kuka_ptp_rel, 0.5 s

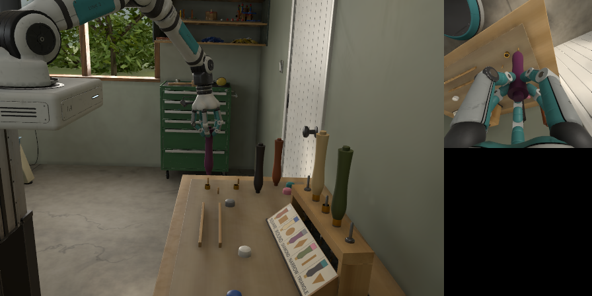R joints -56 60 69 -10 50 53, 463 541 1070, 13 -6 -99, 98 18 12, 25, tips 0 -20 145, 19 -7 145, 12 17 145, -12 17 146, -20 -6 145. Torso joints 938. Base. Camera 494 -889 1418, 1 96 -27, 100 -1 3

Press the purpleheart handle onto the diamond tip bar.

PTP_REL {A1 6.46, A2 -16.41, A3 14.91, A4 0.37, A5 0.59, A6 -6.84}
GRIP(10.6)
